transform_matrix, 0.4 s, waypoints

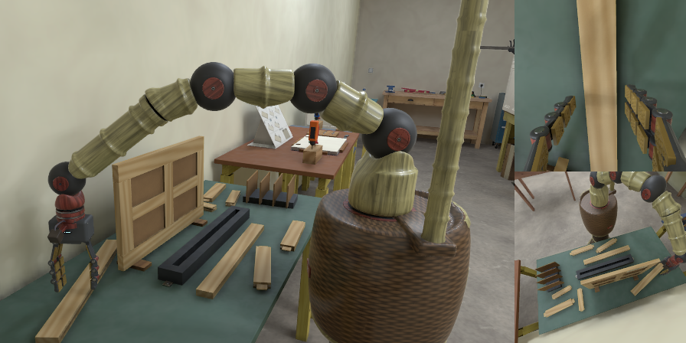R 808 69 52, 0 0 -100, 100 6 0, 71. Base. Camera 350 959 627, 1 -96 -28, -100 -2 4
matrix: -0.059 0.998 0.000 0.808 0.998 0.059 0.002 0.069 0.002 0.000 -1.000 0.052; gripper: 0.071
base: 0.000 0.000 0.000

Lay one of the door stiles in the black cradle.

matrix: -0.060 0.998 0.000 0.807 0.998 0.060 0.000 0.068 0.000 0.000 -1.000 0.051; gripper: 0.074
